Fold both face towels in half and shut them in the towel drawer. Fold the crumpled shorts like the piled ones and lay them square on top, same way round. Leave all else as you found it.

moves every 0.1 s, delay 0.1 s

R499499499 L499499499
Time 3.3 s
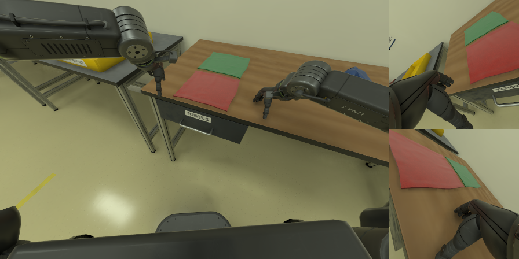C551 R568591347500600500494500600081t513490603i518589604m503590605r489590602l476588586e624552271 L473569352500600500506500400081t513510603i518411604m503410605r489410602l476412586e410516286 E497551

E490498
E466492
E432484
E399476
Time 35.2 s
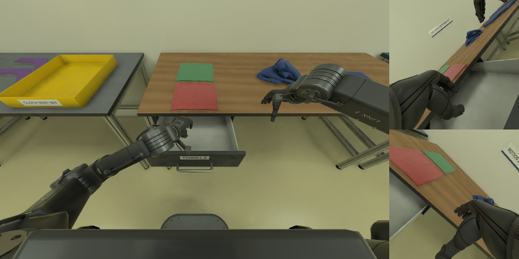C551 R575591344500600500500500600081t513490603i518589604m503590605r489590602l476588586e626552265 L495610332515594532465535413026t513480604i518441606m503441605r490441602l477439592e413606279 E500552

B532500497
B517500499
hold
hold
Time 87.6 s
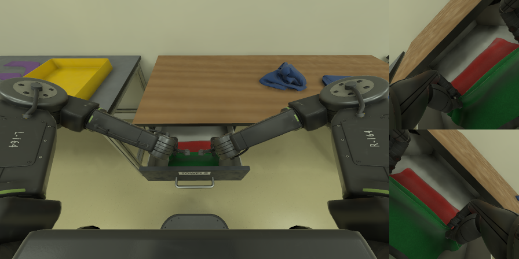C552 R524638323500600491500509600001t513527605i518542605m502540606r489538602l476572593e588551304 L480638323500600491500491400002t512472606i518457606m501459606r489461602l477460591e416551304 E500552

R501511518506500500500 L500510518506500500500e507508504
R501510518506500500500 L500510518506500500500t505462480e507507504
R500510518506500500500 L500510518506500500500
R500510518507500500500 L500510518506500500500e502517500
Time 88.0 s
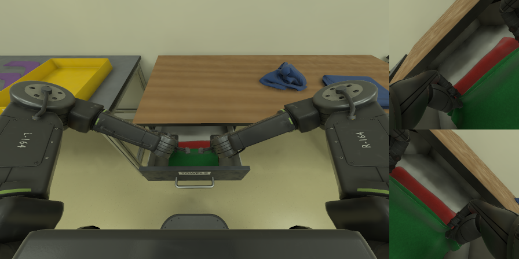C552 R524641329500600497500503600001t513527605i518542605m502540606r489538602l476572593e587553304 L480641329500600497500497400002t513471606i518456606m503458606r489461602l477460591e417553305 E500552

R500509518507500500500 L500509518506500500500e498521498
R500509518507500500500 L499509518506500500500
R500508517506500500500 L499508517506500500500
R500508516505500500500 L499507516506500500500
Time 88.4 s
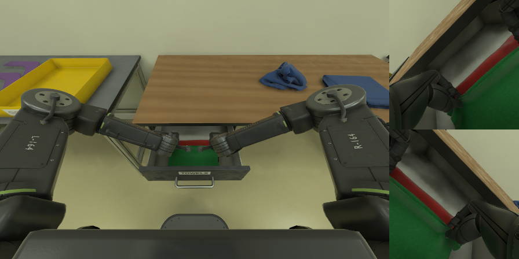C552 R524644336501600504500496600001t513527605i518542606m502540606r489538602l476572593e585557305 L480644336500600504500504400002t513471606i518456606m503458606r489461602l477460591e418559304 E500552

R501506513504500500500 L500506513505500500500i497522489
R501504510504500500500 L500504510504500500500
hold
R500500502 L500501502
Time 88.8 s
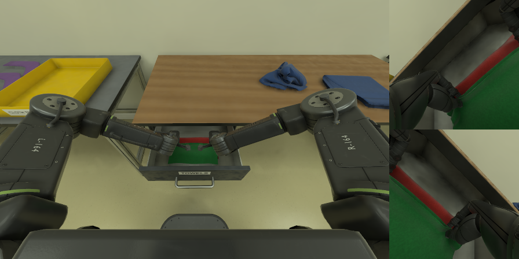C552 R525647341501600509500491600001t513527605i518542606m502540606r489538602l476572593e584559305 L480647341500600509500509400002t513471606i518456606m503458606r489461602l477460591e418562304 E500552

R500500500 L500500500
hold
hold
Rt504532485i498483491m502491494r500502500l500502499 Lt504466483i497519491m501509494r500498500l499498501
Rt502516494i499497498m501504499r498510501l500497500 Lt501483493i499503498m500498498r500493500l498491502
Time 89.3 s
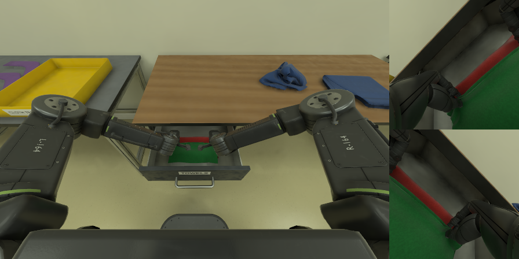C552 R525647342501599510500490599001t513527605i518542606m502540606r489538602l476572593e584560305 L480647342500599510500510401002t513471606i518456606m503458606r489461602l477460591e418562304 E500552

Rt500497499i500512500m500517501r499516501l501489500 Lt500505499i499488500m501486499r498481501l499483501
Rt500490500i500517500m500517500r500520500l502489500 Lt500513499i499484499m501486499r499481500l500482500
Rt500487500i500517499m501514499l502493499 Lt500515499i499487498m502488499r500486500
Ri500511499m501509498l501498499 Li500491499m501490500r502492499
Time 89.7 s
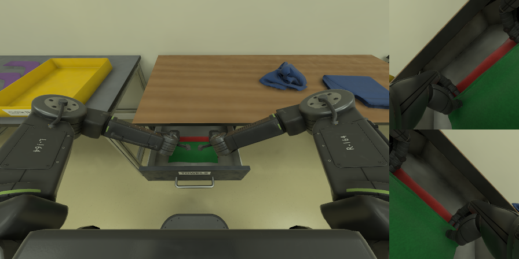C552 R525647342501599510500490599014t513526604i518552606m503554607r488552603l477563593e584560305 L480647342500599510500510401014t513473605i518447606m503447605r488446603l475446593e418562304 E500552

Rt500496500i500504500m501504499r501504500l499502499 Lt500504500i500497500m501495500l501495499
Ri500499500 Lt500500501r501498500
Ri500499500
Rt500501500i500499500
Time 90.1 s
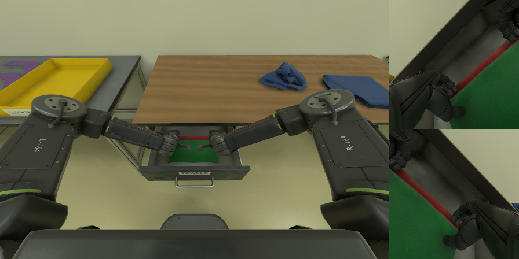C552 R525647342501599510500490599032t513517604i518562605m504562605r490561603l477562592e584560305 L480647342500599510500510401033t513484604i518439605m504439605r490439602l476438592e418562304 E500552

Lt500499500
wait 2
R500491498 L500491498
R500481496499500501500 L500481496
R500468493498500501500 L500468493498499499500e492478498
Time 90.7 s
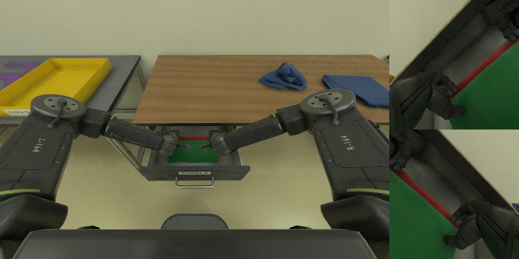C552 R525646341500599510500490599031t513518604i518561605m504562605r490561603l477563592e584559305 L480646341500599510500510401031t513483605i518439605m504439605r490438602l477436592e418562304 E500552

R499460490497500501500 L500459490497499499500e492471498
R500454487496500500500 L500455487496499500500
R500453486495500500500e507462494 L500454485495500500500
R500456484494500500500e506465493 L500456484494500500500
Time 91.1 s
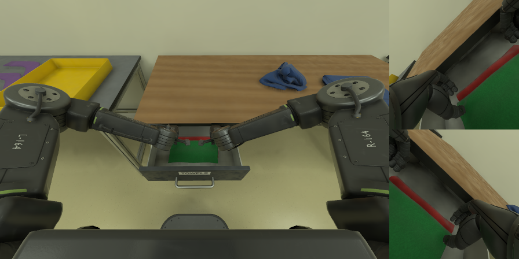C552 R524633338499600507500493600031t513518604i518561605m504562605r490561603l477563592e587551304 L480633338500600507501507400031t513483605i518439605m504439605r490438602l477436591e415554303 E500552

R500460484495500500500 L500460484495500500500
R500468485495500499500 L500468485496500500500
R500475488 L500475488497500501500
R500485492 L500485492
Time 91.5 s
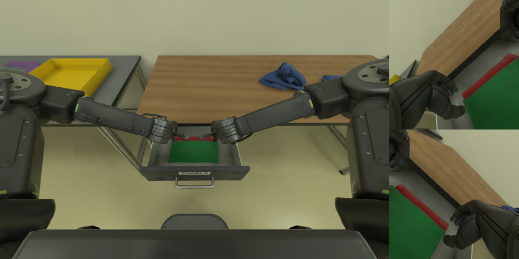C552 R524621333500600501500499600031t513518604i518561605m504562605r490561603l477563592e590541302 L480621333501600502501502400031t513483605i518439605m504439605r490438602l477436591e412545301 E500552

R500493496499500500500
L500497498499501500500
R500499499
hold
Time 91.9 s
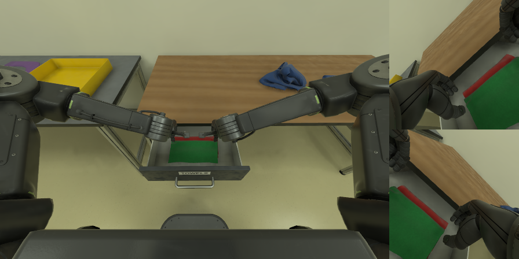C552 R524618332500600500500500600031t513518604i518561605m504562605r490561603l477563592e591538301 L480618332500600500500500400031t513483605i518439605m504439605r490438602l477436591e411543300 E500552

hold
B496500500
B484500500
B468500500
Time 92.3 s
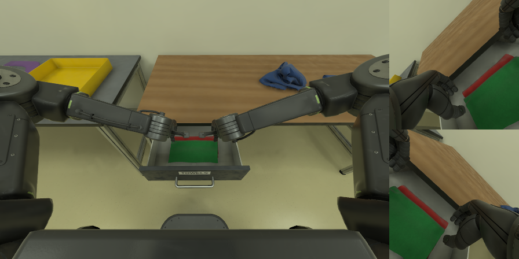C552 R524619332500600500500500600031t513518604i518561605m504562605r490561603l477563592e591538300 L480619332500600500500500400031t513483605i518439605m504439605r490438602l477436591e411542300 E500552

B454500500
B447500500
B448500499
B457500499
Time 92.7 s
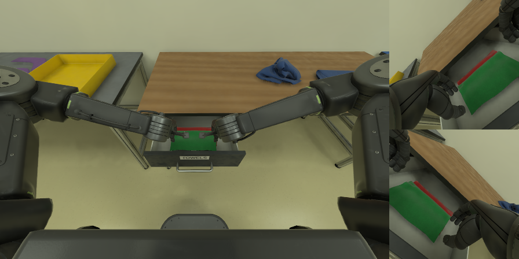C551 R524618332500600500500500600031t513518604i518561605m504562605r490561603l477563592e591538304 L480618332500600501500501400031t513483605i518439605m504439605r490438602l477436591e411542304 E500552

B471500500
hold
hold
hold
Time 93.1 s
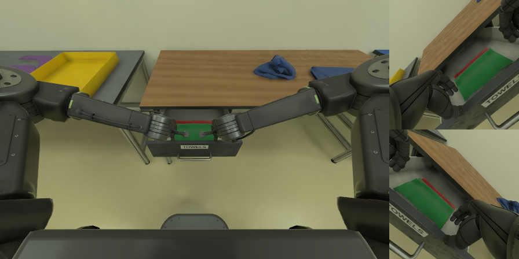C551 R524618333500600500500500600031t513518604i518561605m504562605r490561603l477563592e591538302 L480618333500600500500500400031t513483605i518439605m504439605r490438602l477436591e411543302 E500552

hold
hold
hold
hold
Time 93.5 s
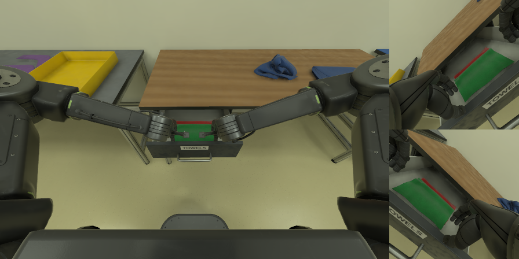C552 R524618332500600500500500600031t513518604i518561605m504562605r490561603l477563592e591538301 L480618332500600500500500400031t513483605i518439605m504439605r490438602l477436591e411543300 E500552

hold
R508493498 L504500492t500496500i500504500m500503500r500503500l500504500
R516485497 L508499483501500500500t500490500i500509500m500509500r500509500l500510500
R527475497 L514499473502500500500t500488500i500512500m500512500r500511500l500512500e517493508
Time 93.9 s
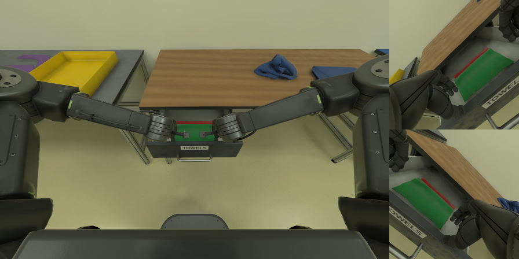C552 R526617332500600500500500600031t513518604i518561605m504562605r490561603l477563592e592538300 L480618331500600500500500400028t513481605i518441605m504440605r490440602l477438592e411543300 E500552

R535471500 L518499468503500500500t500491498i500505499m500502500r500506500l500506500e528484511
R539469504 L519499467503500500500t500498500i500502500m500501500e535479512
R540470507e538493465 L518500469503500500500t500498499i500502500m500501500r500502500l500502500e538481512
R539472510e536501467 L517503472504500501500t501488496i500508498m500506499l500502500e540486512
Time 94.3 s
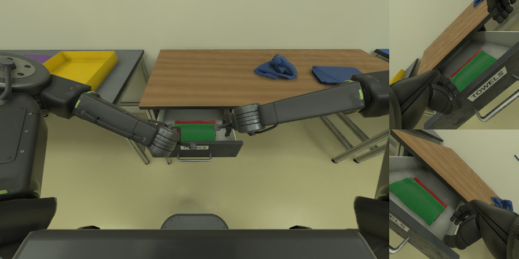C552 R537608332500600500500500600031t513518604i518561605m504562605r490561603l477563592e602533292 L486618321500600504500504400012t513472604i518448605m504446605r490448602l477447592e418539303 E500552

R538475513 L517507476505500501500t500499500i500502500m500502500e543492513
R538479516 L519516480507500500500t500497499i500502499m500501499e560493512
R536482520e521507477 L521524485509500500500t501492497i499505498m500502499e575492510
R535484525e516511483 L520530492509500500500t500501500i500501500m500501500e580495506
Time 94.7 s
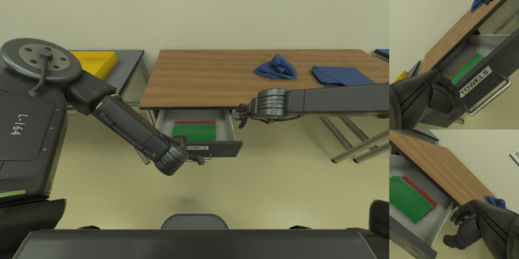C552 R549600337500600500500500600031t513518604i518561605m504562605r490561603l477563592e613533281 L492622314500600510500510400003t513467603i518452605m504450605r490450602l477449592e433535308 E500552

R533486530 L518532498509500500500t500495498i500503499m500502499e574502502
R530489533 L513530504508500500500t500497499m500501500e558510499
R525491533 L509528508507500500500t499506502i500497501m500500501e542515499
R519493529 L505522509505500500500e525514500
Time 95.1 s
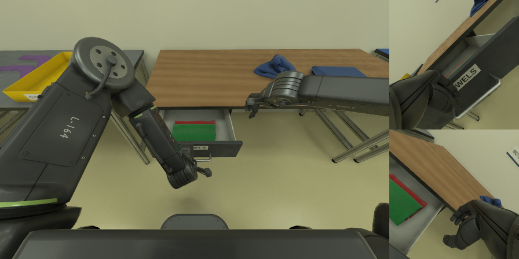C552 R560596347499600499500501600031t513518604i518561605m504562605r490561603l477563592e617536276 L497632314500598520500520402000t513463602i518455604m504452604r490450602l477449592e457535309 E500552

R514495523 L503517509504500500500e516514500
R508497514 L501510505t500503501
hold
hold
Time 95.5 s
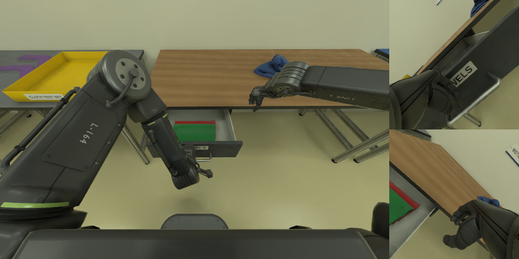C552 R565595354500600500500500600031t513518604i518561605m504562605r490561603l477563592e616536277 L499638317500597524500524403007t512470604i518451605m504451605r490450602l477449592e464540309 E500552

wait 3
L499500500
R498499499
L499499500
hold
hold
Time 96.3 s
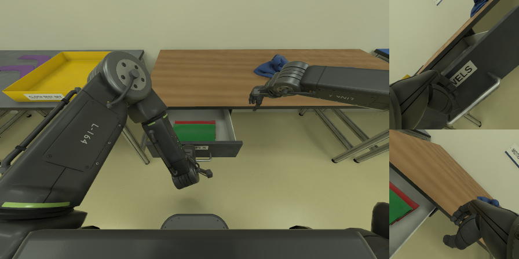C552 R565595355500600500500500600031t513518604i518561605m504562605r490561603l477563592e616536277 L499638317500597524500524403007t512471604i518451605m504451605r490450602l477449592e464540309 E500552

hold
L499500503501500500500
L499500507e492504502
L499500513502500500500e488506503
L499499517503500499500e483508504
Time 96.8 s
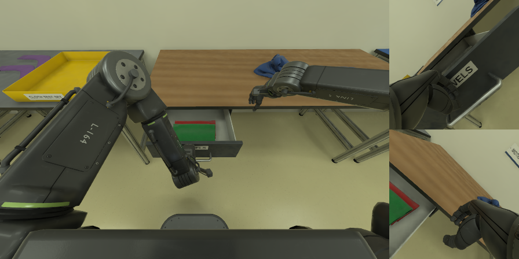C552 R565595355500600500500500600031t513518604i518561605m504562605r490561603l477563592e616536277 L499638318500597525500525403007t512471604i518451605m504452605r490450602l477449592e463540309 E500552

L499499521504500500500m500498500e483508504
L499499522504500500500m499497501e482508504
L499500522504500500500m499496501e484510503
L499499522504500499500m499495501e481511503
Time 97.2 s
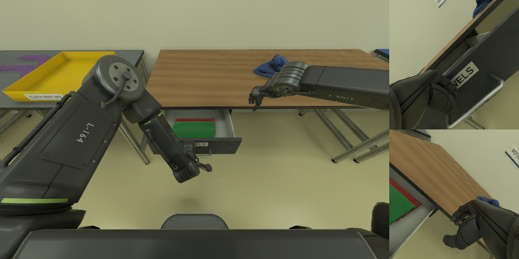C552 R565595355500600500500500600031t513518604i518561605m504562605r490561603l477563592e616536277 L499638324500596528500528404006t512471604i518451605m504454604r490450602l477449592e458543311 E500552

L499499522504500499500e480511503
L499499522504500499500e481514502
L499499522504500500500m500496501e480513502
L499500521504500500500e481517501
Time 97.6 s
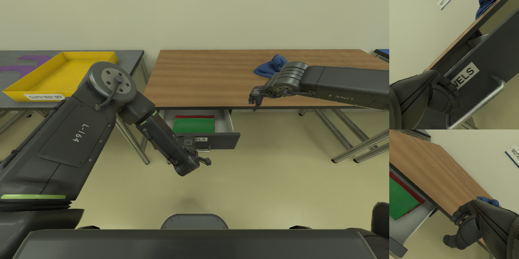C551 R565595355500600500500500600031t513518604i518561605m504562605r490561603l477563592e616536277 L499638332500595532500532405007t512471604i518451605m503451605r490450602l477449592e453547311 E500552

L499499521504500500500e480515501
L499500521504500500500e481517501
L499500521e482518499
L499500521503501499500e483517499
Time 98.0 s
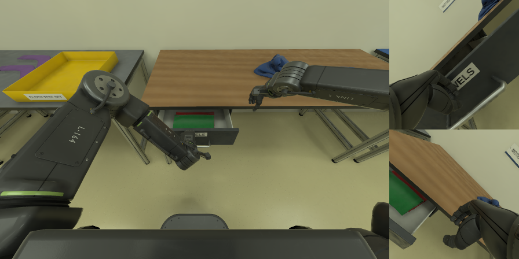C552 R565595355500600500500500600031t513518604i518561605m504562605r490561603l477563592e616536277 L499638339499593536500536407008t512471604i518451605m503450605r490450602l477449592e447552312 E500552

Re499501501 L499500521m501498501e482517497
L499500522503501499500e484516498
L499499522e486518497
L498500521502500500500m500499500e491513498
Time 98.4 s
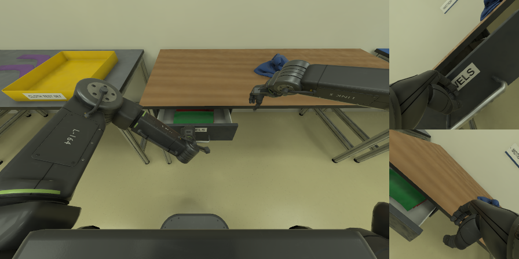C552 R565594355500600500500500600031t513518604i518561605m504562605r490561603l477563592e616535277 L499637346500592539500539408008t512471604i518451605m504450606r490450602l477449592e441557311 E500552

L499499521502500500500e490514497
L499500522502500500500e491514497
L499500522503500500500m500499500e496511498
L498500521
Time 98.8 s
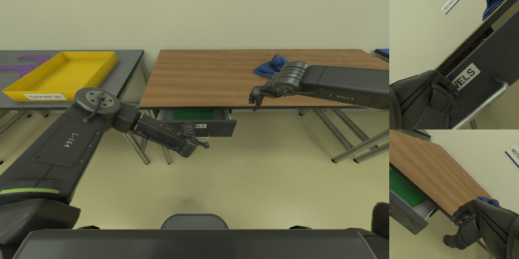C552 R565595355500600500500500600031t513518604i518561605m504562605r490561603l477563592e616536277 L499638354500591541500541409007t512471604i517451605m504451605r490450602l477449592e438562310 E500552

L499499521503500499500
L499499521m499499500
L499499520502500499500
L499499518502500500500m499498501e500507499
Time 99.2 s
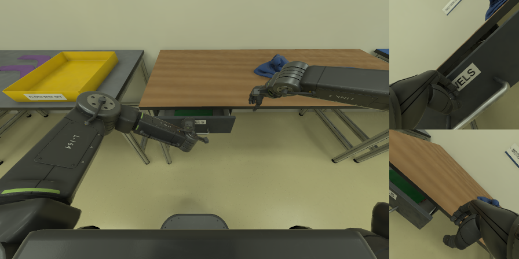C552 R565595355500600500500500600031t513518604i518561605m504562605r490561603l477563592e616536277 L499638361500590544500544410007t512471604i518451605m504451605r490450602l477449592e438564310 E500552

L499499514e498510498
L499499511e498510498
L499499507
hold
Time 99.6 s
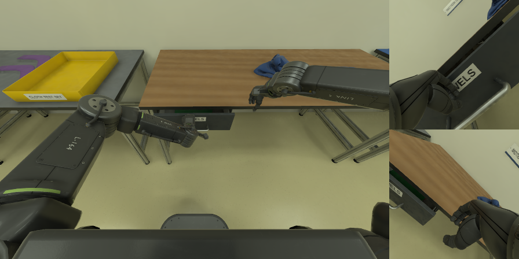C552 R565595355500600500500500600031t513518604i518561605m504562605r490561603l477563592e616536277 L499638366500589545500545411007t512471604i518451605m503451605r490450602l477449592e438567310 E500552

Lm500498500
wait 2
L499500500
L499502502501500500500m501497501
L499504503
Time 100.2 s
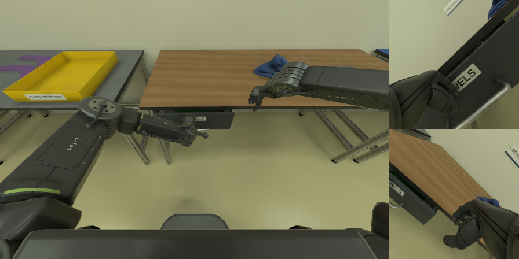C552 R565595355500600500500500600031t513518604i518561605m504562605r490561603l477563592e616536277 L499638367500589545500545411007t512471604i518451605m503451605r490450602l477449592e437567310 E500552

L499506504
L499506504
L499506504
L499505505
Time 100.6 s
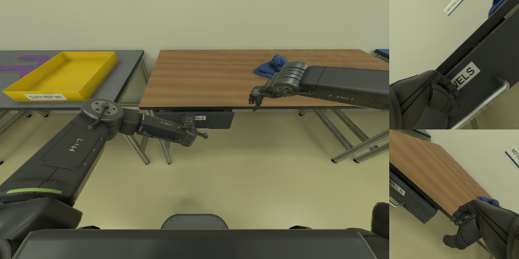C552 R565595355500600500500500600031t513518604i518561605m504562605r490561603l477563592e616536277 L499640369500589546500546411008t512471604i517451605m504450606r490450602l477449592e438569309 E500552

L499504505501500499500m499499500
L500503505e500509498
L500502505e497509497
L499501506m500499500e499509498
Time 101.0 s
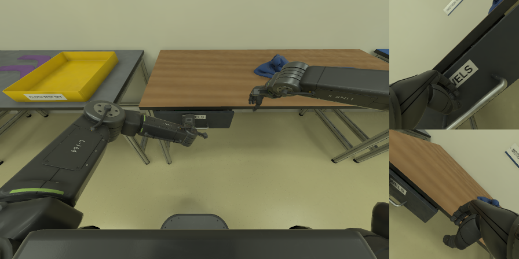C552 R565595355500600500500500600031t513518604i518561605m504562605r490561603l477563592e616536277 L499641370500588547500547412008t512471604i518451605m503450605r490450602l477449592e439571309 E500552

L499500506e498505498
L499500506m500499500
L499499506m499500500
L499499506
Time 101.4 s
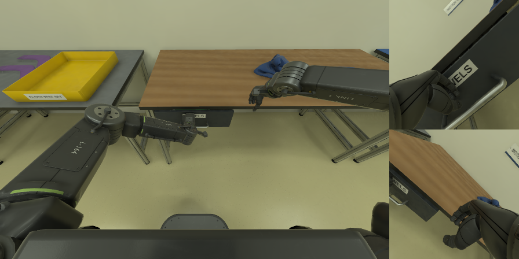C552 R565595355500600500500500600031t513518604i518561605m504562605r490561603l477563592e616536277 L499641372500588547500547412008t512471604i518451605m503450605r490450602l477449592e438573308 E500552

L499499506m500501500
L499499506
L500499506
L500499506e500506498
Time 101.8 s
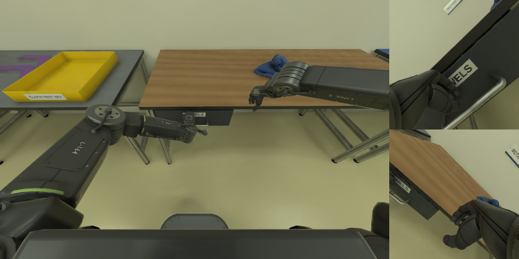C552 R565595355500600500500500600031t513518604i518561605m504562605r490561603l477563592e616536277 L498641375500588547500547412007t512471604i518451605m503450605r490450602l477449592e439573308 E500552

L499499506e500509498
L499500506e499509497
L499500500e501501500
Lm500495501
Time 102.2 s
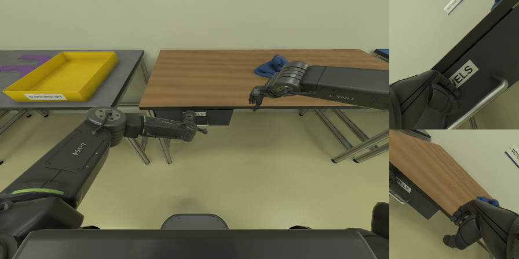C551 R565595355500600500500500600031t513518604i518561605m504562605r490561603l477563592e616536277 L499641377500588547501547412005t512471604i518451605m503455604r490450602l477449592e439575308 E500552

hold
Lm500495501
hold
Lm500495501
Rt500499500r500501500l500501500 Li500499500m500495501l500499500
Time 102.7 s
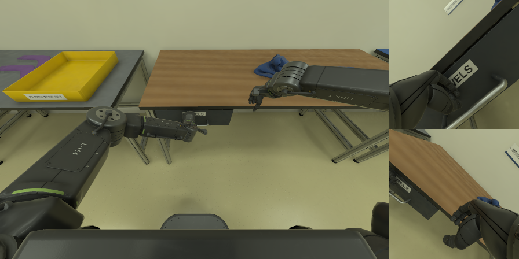C551 R565595355500600500500500600031t513518604i518561605m504562605r490561603l477563592e616536277 L499641376500588548501548412007t512471604i518451605m503452605r490450602l477449592e439575308 E500552

R500499499t500494500i500506500m500506500r500507500l500507500 L499496494499501500500t500506500i500493500m501488501r500494500l500494500
R501497498t500489500i500511500m500510500r500510500l501510500 L498491485497501501500t500512500i500488500m501481501r500492500l500490500
R502495497r500510500l501508500 L495483475495501501500t500517500i500484500m501475499r500488500l500488501
R503493495m500506500 L491475467493500501500t500518500i500482500m501474497r500486500l499482500
R504492494l500502500 L483468467491500500500m500490499l500486500e470472499
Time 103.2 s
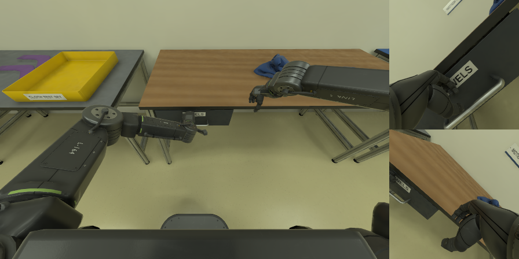C552 R565594354500600500500500600048t513509605i518570606m504570605r490570603l477572592e616536276 L498639372500589545500545411030t512481605i518440605m504435606r490443602l477440592e436573308 E500552

R505492494 L476463473490500500500i500493500m499500501r500489500e466465497
R505492495 L469460480489500500500m499506502
R504492495 L466458483489500500500
R504492495 L463456485488500500500m500502500
